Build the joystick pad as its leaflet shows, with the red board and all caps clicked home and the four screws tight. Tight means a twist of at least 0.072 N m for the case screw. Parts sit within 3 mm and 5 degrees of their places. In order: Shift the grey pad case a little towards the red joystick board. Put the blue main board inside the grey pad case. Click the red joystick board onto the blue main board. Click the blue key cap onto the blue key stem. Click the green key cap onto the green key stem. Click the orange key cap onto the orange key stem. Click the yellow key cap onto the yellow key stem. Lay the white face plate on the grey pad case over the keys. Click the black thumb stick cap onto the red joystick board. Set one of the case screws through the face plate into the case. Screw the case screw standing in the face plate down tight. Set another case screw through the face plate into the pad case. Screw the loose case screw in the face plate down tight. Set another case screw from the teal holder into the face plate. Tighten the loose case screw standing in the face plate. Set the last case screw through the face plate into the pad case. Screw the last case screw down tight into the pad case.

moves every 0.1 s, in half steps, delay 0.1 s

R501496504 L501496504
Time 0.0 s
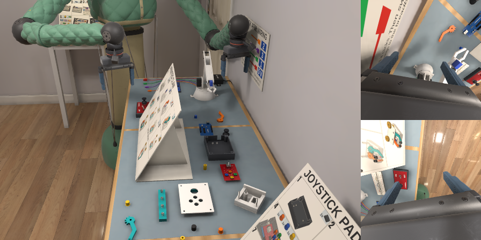C529 R439632557500600500409500458110e328588617 L565632597500600500409500458110e552623714

R499490504500506500500 L496488501498500499500e506488490
R497478503500516500500 L489478497493500498500e517480496
R492462502500530500500 L479460491486500495500e531472501
R501498504500498500500 L503498503500500500500
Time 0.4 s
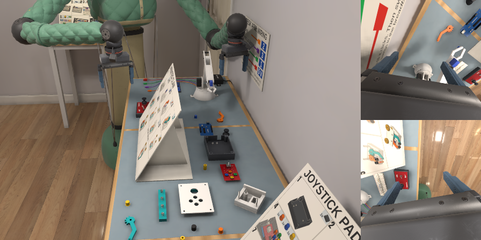C529 R438627557500600500405500470110e327587617 L564630597501600498409501458110e554622715

hold
hold
hold
hold
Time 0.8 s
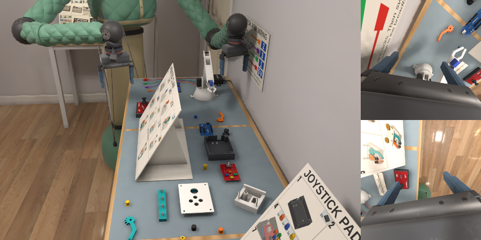C529 R439630557500600500407500463110e328587617 L564631597501600499409501458110e553622715

hold
B501494500
B503482500
B505471500
B506465500
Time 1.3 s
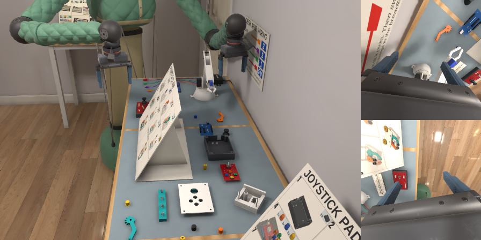C529 R434630554500600500407500462110e322588613 L559631593501600498409500458110e547622711

B506466499
B504474499
B502487500
hold
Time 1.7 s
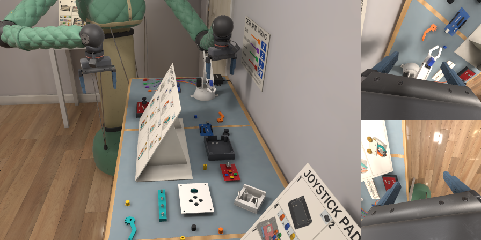C529 R423631546501600501407501463110e313587607 L548630586502600499409501458110e539623705

hold
hold
hold
hold
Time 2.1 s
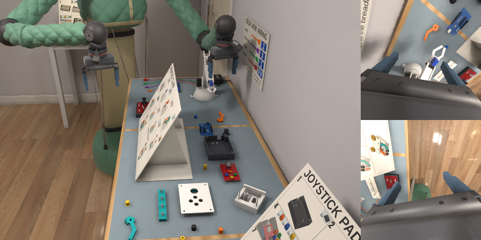C529 R425629548500600500407500463110e313587607 L550631587501600498409500458110e539623705

hold
hold
hold
hold
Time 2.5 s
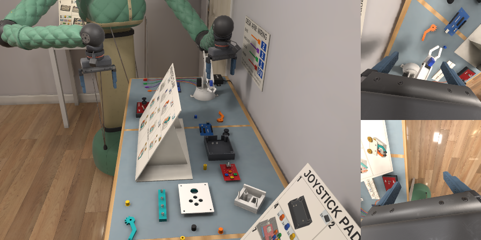C529 R423630547500600500407500463110e312587607 L548631586501600499409501458110e538622704

L501496504
R499492502e516498496 L499490502e495486487
R496480501e516486496 L498478500e495474487
R498464500e516470496 L499464502e497460488
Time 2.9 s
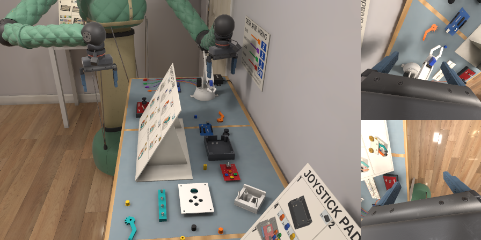C529 R423627547500600500407500463110e312586607 L549628586501600499409501458110e538621704

R501452504e517462496 L501454504e497452488
R501442504e517458494 L501444504e499446486
R503446503e519460493 L501448504e496448484
R501454504e519462495 L501456504e497452486
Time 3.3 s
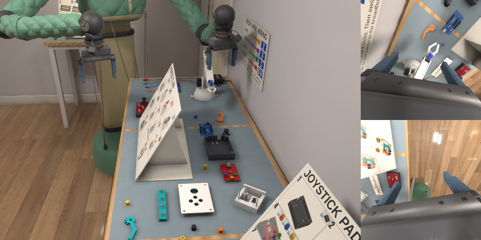C529 R423617547500600500407500463110e312576607 L549618586501600499409501458110e539611704

R500456502e517464496 L500458502e497452486
R500456502e517464496 L500456502e497452486
R501460504e517466496 L501460504e495454489
R501456504e517462496 L501458504e495452489
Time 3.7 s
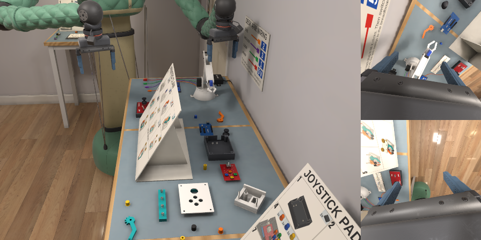C529 R423609547500600500407500463110e312567607 L549609586501600499409501458110e539602704

R501456504e517462496 L501458504e495452489
R501456504e519464495 L501456504e497452486
R500458502e519466495 L500460502e497452486
R500468502e520468497 L500468502e495456489
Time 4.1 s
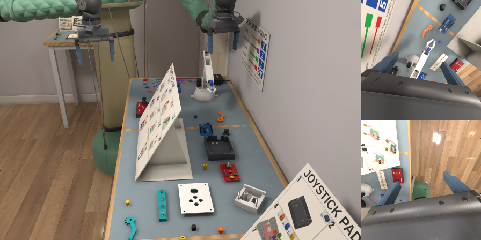C529 R423599547500600500407500463110e312558607 L549599586501600499409501458110e539593704

R501480504e518480498 L501480504e493466489
R501492504 L501492504
hold
hold
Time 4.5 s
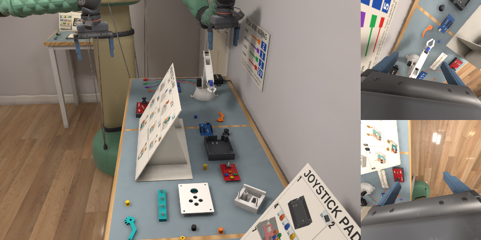C529 R423598547500600500407500463110e312555607 L549598586501600499409501458110e538590705

hold
hold
hold
B500498501
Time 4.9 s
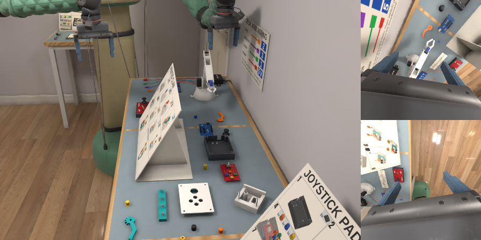C529 R423598547500600500407500463110e312555607 L549598586501600499409501458110e538590705

B500495503
R500496502 B500493505
B500491507
B500489508
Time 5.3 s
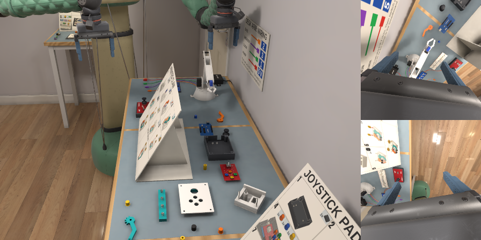C529 R424598546500600500408500461110e312555605 L549598587501600499410500457110e536590706

B500487510
B501485512
B501482514
B500480515
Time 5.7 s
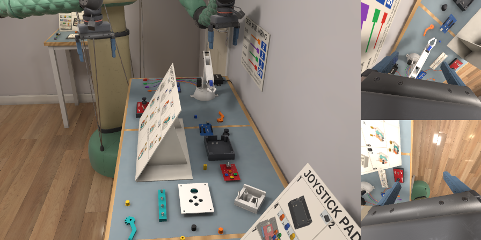C529 R426598544500600500409500458110e312555599 L549598590501600499411500454110e533590707

B500479517
B500477518
B500474520
B501472522
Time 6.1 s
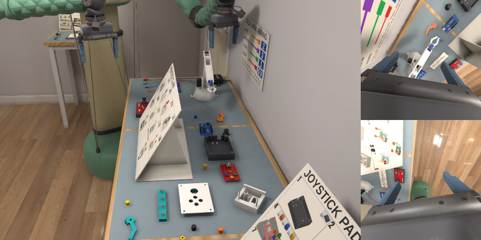C529 R430598541500600500412500452110e312555589 L550598595501600499415501448110e526590711

B501470523
B501467525
B501466526
B501465527
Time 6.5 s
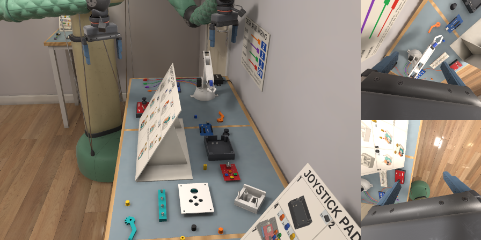C529 R434598538500600500416500446110e313555577 L550598599501600499418500442110e518590714

B501463529
B501460531
B501459532
B501458532
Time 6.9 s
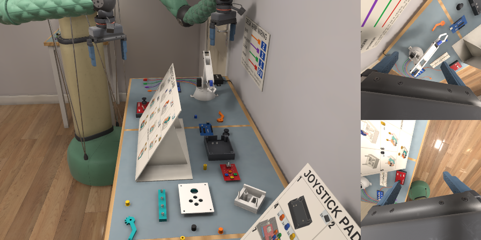C529 R440598534500600500421500439110e316555562 L550598606501600499424500435110e507590717

B501456533
B501455535
B502453537
B502451538
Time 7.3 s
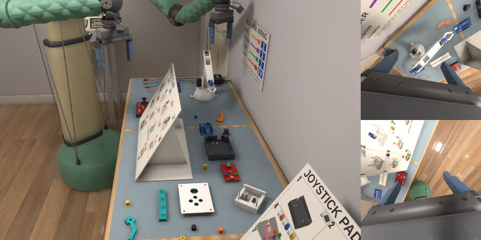C529 R448598530500600500429500429110e321555544 L548598615502600499432500426110e494590720

B502450538
B502449540
B502449540
B502446542
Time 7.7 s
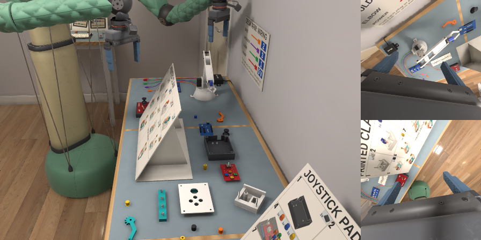C529 R456598527500600500437500422110e329555526 L546598622502600499441501419110e479590721

B502446542
B502445542
B502445543
B502444544
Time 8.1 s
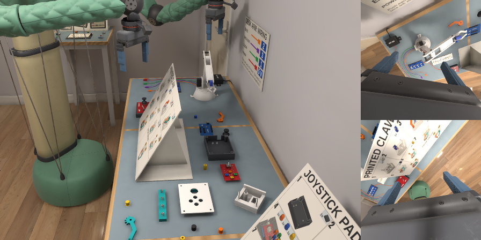C529 R466598525500600500448500415110e340555507 L542598631502600500452501412110e463590720

B502443543
B502441545
B503441547
B503442545
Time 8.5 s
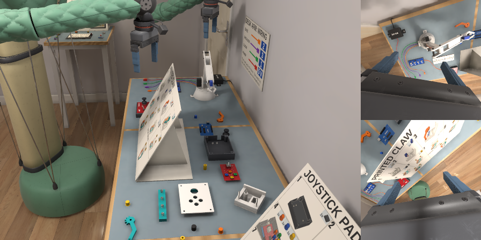C529 R476598524500600500460500408110e355555489 L537598640502600500465501406110e447590717

B502441545
B502439547
B503440547
B503439547
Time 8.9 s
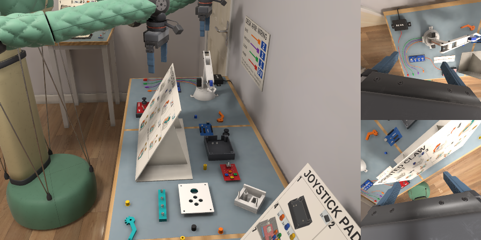C529 R487597524500600500474500403110e372555472 L531598648502600500478501402110e430590711

B502440546
B502441546
B503440547
B503440547
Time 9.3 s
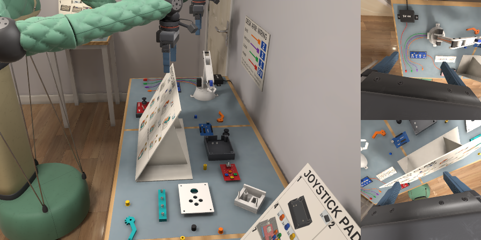C529 R499598527500600500490500401110e391555458 L522598656502600500495501400110e414590703

B502442545
B502440547
B503442545
B503441545
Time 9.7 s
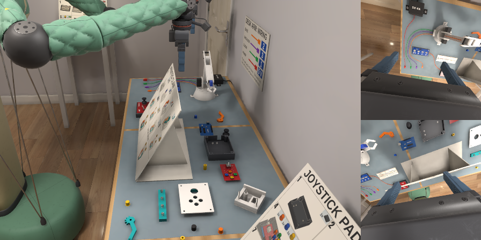C529 R508597530500600500502500400110e412555447 L515598661502600501507500400110e400590693

B502443544
B502443544
B502445543
B502445543
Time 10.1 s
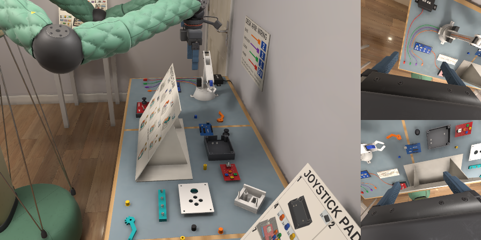C529 R517598535500600500516500401110e433555440 L506598665501600501520501402110e388590682

B502445542
B502446541
B502448541
B502448540
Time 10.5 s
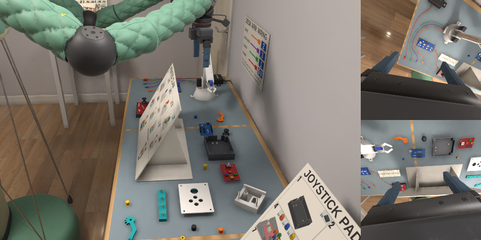C529 R526598541500600500530500405110e454555435 L496598669501600501534501406110e379590670

B502449539
B502453537
B502453537
B502454535
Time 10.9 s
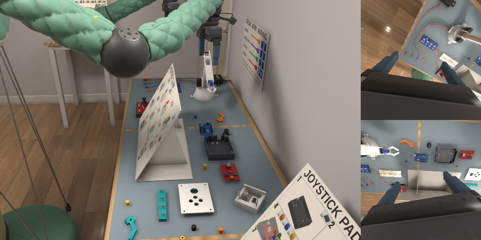C529 R532598546500600500539500408110e473555434 L489598671501600501544501410110e371590658

B501456534
B501457534
B501459532
B501461530
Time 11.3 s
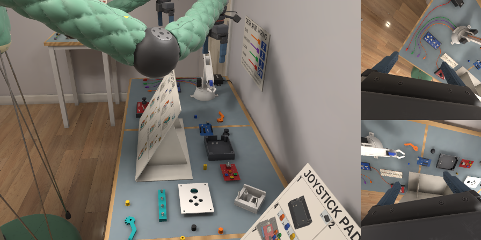C529 R537598552500600500549500413110e490555434 L482598671501600501553501415110e366590646

B501463529
B501464528
B501466526
B501468525
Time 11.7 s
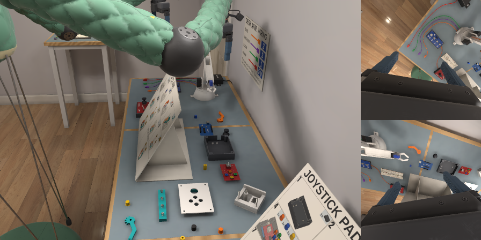C529 R541598558500600500557500418110e505555436 L475598672501600501561501420110e362590637

B501470523
B501472521
B500474520
B500477518
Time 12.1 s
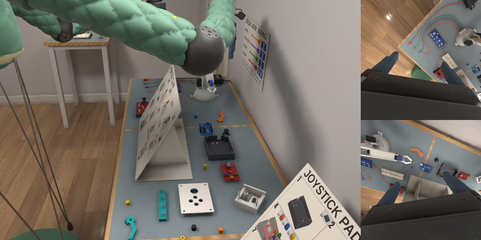C529 R543598561500600500561500421110e516555438 L471598671501600501565501424110e360590629

B500479517
B500480516
B501482514
B501485512
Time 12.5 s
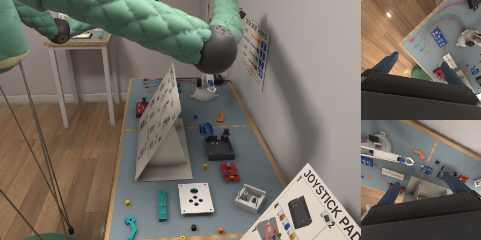C529 R545597565500600500565500424110e523555440 L467598671501600502569500427110e358590623

B500486510
B500489508
B500492507
B500493505
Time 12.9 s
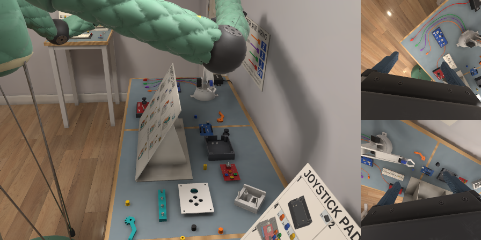C529 R546598567500600500567500426110e528555441 L466598670501600502571501429110e358590620

B500495503
hold
hold
hold
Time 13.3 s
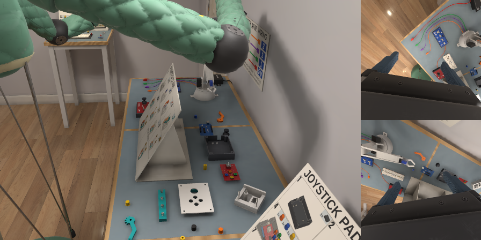C529 R546598567500600500568500426110e529555441 L465598670501600502571501429110e358590619

hold
hold
R497500497500504500500
R498504492500508500500
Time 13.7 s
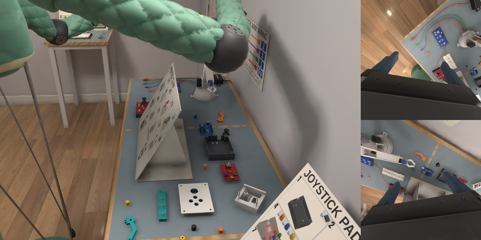C529 R546598567500600500567500425110e529555441 L465598670501600502571501429110e358590619

R498510490500512498500e500500508
R497514488500518498500e501496506
R499516486501522498500e500498502
R500522482501528498500e500500498
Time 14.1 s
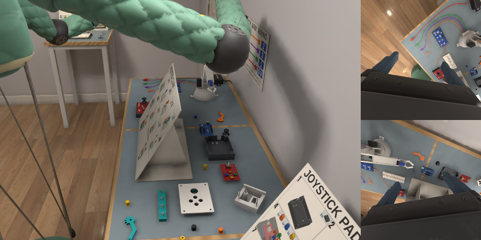C529 R547602564501600500556500417110e529554438 L466598670501600502571501429110e358590619

R501526479500532498500e501498496
R498532476500534498500e501498494
R499536471501538498500e501498487
R500538465501542498500e502494483
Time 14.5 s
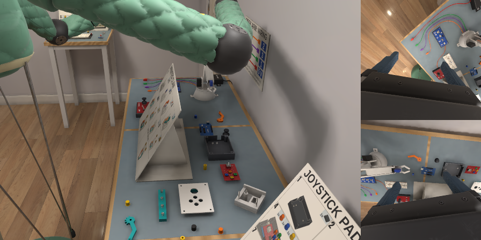C529 R547611558503600500529499404110e529553432 L465598670501600502571501429110e358590619

R499540463502546500500e500498484
R498542459502550500500e500496482
R496546458501550498500e500496482
R497546453501550498500e501494479
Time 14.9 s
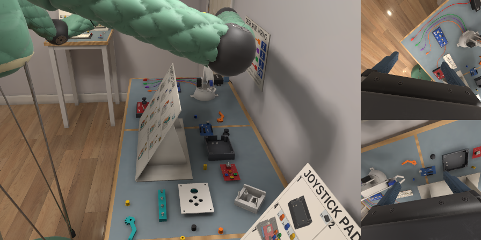C529 R547620550504600500496500400110e530550424 L465598670501600502571501429110e358590619

R494548450502552500500e500494475
R495548448502556500500e498496476
R492548444502556500500e498494476
R492546442502554501500e498494476
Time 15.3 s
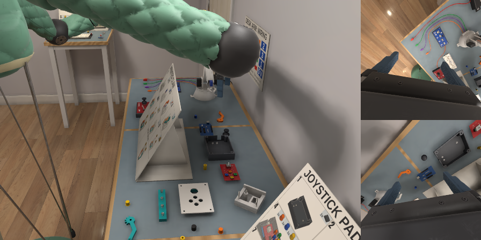C529 R547631539504600500456502410110e529548415 L465598670501600502571501429110e358590619

R492544442502554501500e498494476
R489544445502552501500e497496480
R489540445502550501500e497494480
R489538445500548502500e497494480
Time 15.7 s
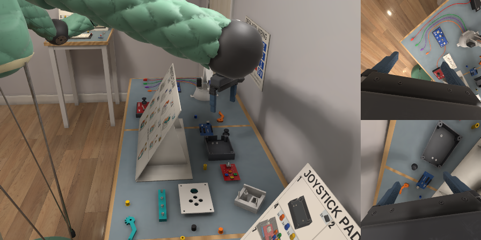C529 R545642526503600500424502435110e529545406 L465598670501600502571501429110e358590619

R489534447500546502500e498494482
R488532450500542502500e496498484
R488528451500540500500e497498486
R486524458500536500500e498498490
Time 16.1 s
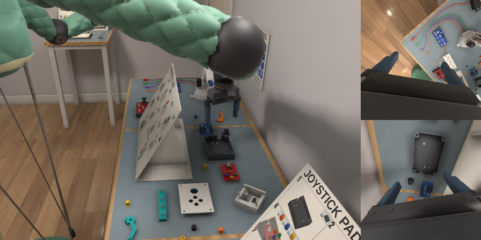C529 R543650513502600500405501468110e527542399 L465598670501600502571501429110e358590619

R488520462500530502500e498498492
R490516467500526502500e499500494
R489514472500522502500e500502498
R493510479500518500500e501502504
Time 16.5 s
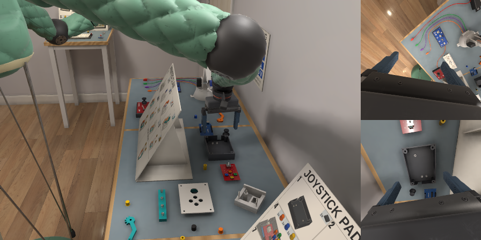C529 R541654507500600500401500485110e527540395 L465598670501600502571501429110e358590619

R494506485500512500500
R494502491500506500500
R497498497500502500500
hold
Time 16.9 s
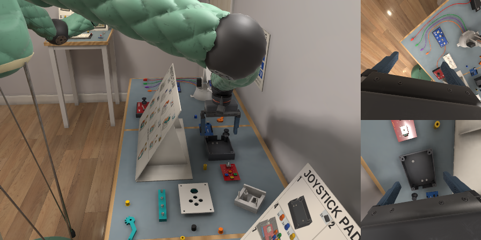C529 R541656505500600500400500491110e526540394 L465598670501600502571501429110e358590619

hold
R496496499
hold
R498502500
R499518502
R499534502
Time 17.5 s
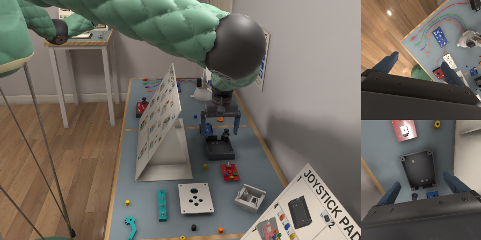C529 R541658505500600500400500491110e526541395 L465598670501600502571501429110e358590619

R500548500
R500550500500502500500
R498542500
R496530499
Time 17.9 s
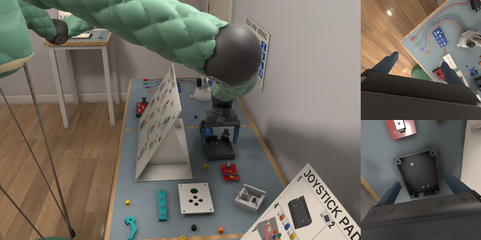C529 R541669505500600500400500492110e526546398 L466598670501600502571501429110e358590619

R496518499
R498506500
hold
hold
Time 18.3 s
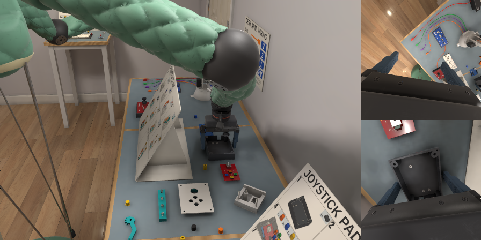C529 R541672505500600500400500492110e525548399 L465598670501600502571501429110e358590619

hold
hold
R496496499
R496494499
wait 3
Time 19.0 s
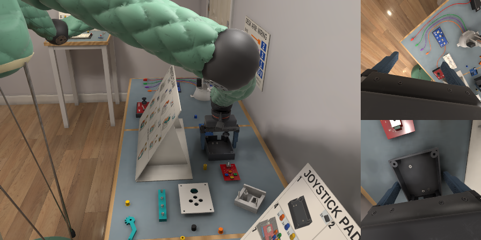C529 R541671505500600500400500492110e525548399 L465598670501600502571501429110e358590619

R496496501500500500480
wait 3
R498496499
hold
R498496499500500500494
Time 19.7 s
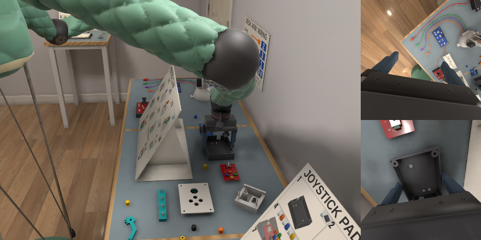C529 R541671505500600500400500492095e525548399 L465598670501600502571501429110e358590619

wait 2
R498482500
R504470499
R522474499
R537484499
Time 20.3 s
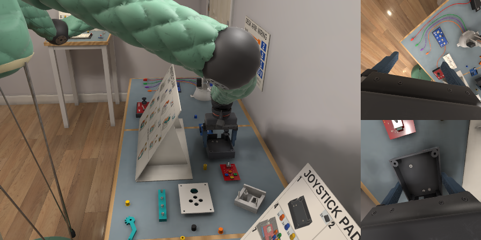C529 R543668505500600500400500492095e526546398 L465598670501600502571501429110e358590619

R535498500500500498500
R527508500
R512514499e504510526
R502512500
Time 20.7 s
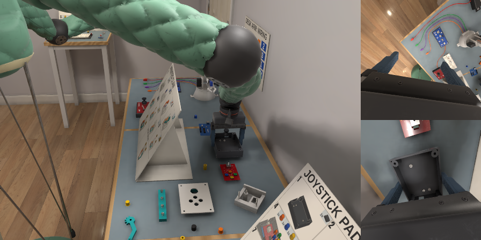C529 R550670505500600500400500492095e526546400 L466598670501600502571501429110e358590619

R496506501
R496502499
hold
hold
